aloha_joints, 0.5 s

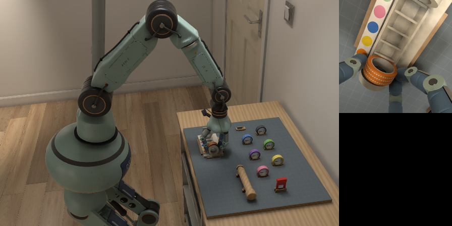R joints -9 28 115 -4 27 0, 411 65 56, 0 -1 -100, 98 22 0, 27, tips 0 -50 147, 7 4 146, -6 4 146. Torso joints 239. Base. Camera 416 -1188 1041, -13 83 -55, 99 12 -6
[-0.151, 0.488, 2.013, -0.073, 0.480, -0.004, 0.19, 0.000, -0.050, 0.147, 0.007, 0.004, 0.146, -0.006, 0.004, 0.146, 0.239, 0.000, 0.000, 0.000]

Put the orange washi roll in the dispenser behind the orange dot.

[-0.151, 0.490, 2.012, -0.074, 0.477, -0.004, 0.22, 0.000, -0.056, 0.147, 0.007, 0.004, 0.147, -0.007, 0.004, 0.147, 0.239, 0.000, 0.000, 0.000]
